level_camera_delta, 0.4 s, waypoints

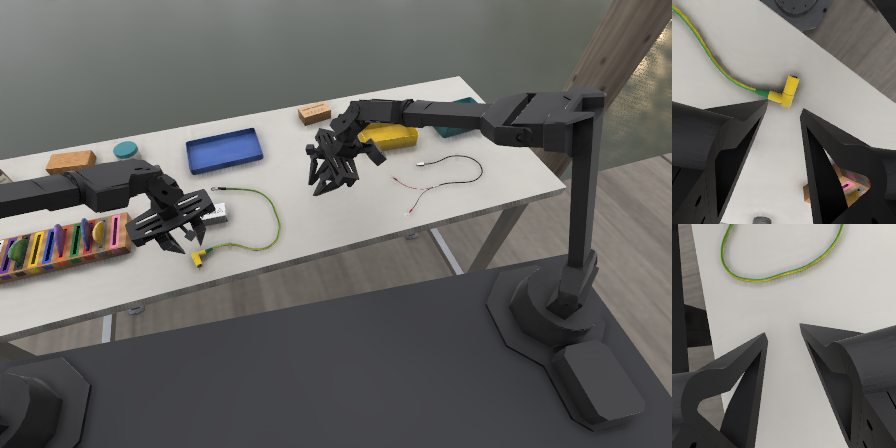R -45 583 549, -46 88 -13, -34 -4 94, 32. L -298 604 409, 1 100 4, -83 3 -55, 32. Camera 1499, 0 80 61, 100 0 0

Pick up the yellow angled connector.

R501503501499502501500 L500504500500500500501
